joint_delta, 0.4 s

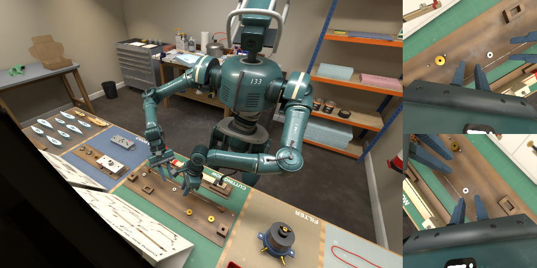R joints 48 52 -65 104 -106 57 -19, 473 -161 69, 23 46 -86, 89 -46 -1, 22. L joints 66 11 -85 84 -121 72 30, 488 -57 67, 22 -23 -95, -69 -73 2, 22. Torso joints 489. Base. Camera 857 238 740, -68 -40 -62, -52 86 1

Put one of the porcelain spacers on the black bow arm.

R480577528463511478534500 L499369487376490524547500 B500500500
